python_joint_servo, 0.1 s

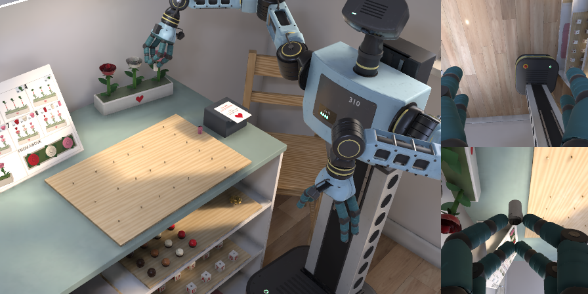R joints 66 127 -75 88 -55 64 43, 281 -671 1036, 50 3 -87, -8 100 -1, 15, tips 19 -14 131, 19 17 131, -19 7 131, -19 -7 131. L joints 125 53 -106 103 -67 98 -42, 447 233 1110, 0 0 -100, 0 -100 0, 112, tips 19 66 131, 19 -66 131, -19 -66 131, -19 66 131. Torso joints 688. Base. Camera 1309 738 2012, -56 -57 -61, -75 66 8
right.servo_j([1.158, 2.212, -1.308, 1.542, -0.955, 1.118, 0.749])
right.gripper.move(0.015)
right.move_thumb(0.019, -0.014, 0.131)
right.move_index(0.019, 0.017, 0.131)
right.move_middle(-0.019, 0.007, 0.131)
right.move_ring(-0.019, -0.007, 0.131)
left.servo_j([2.184, 0.929, -1.846, 1.790, -1.171, 1.712, -0.732])
left.gripper.move(0.112)
left.move_thumb(0.019, 0.066, 0.131)
left.move_index(0.019, -0.066, 0.131)
left.move_middle(-0.019, -0.066, 0.131)
left.move_ring(-0.019, 0.066, 0.131)
torso.move(0.688)
base.move(0.000, 0.000, 0.000)

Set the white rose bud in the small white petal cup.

right.servo_j([1.084, 2.157, -1.271, 1.399, -0.988, 1.067, 0.893])
right.gripper.move(0.000)
right.move_thumb(0.019, -0.013, 0.130)
right.move_index(0.019, 0.014, 0.130)
right.move_middle(-0.019, 0.006, 0.130)
right.move_ring(-0.019, -0.005, 0.130)
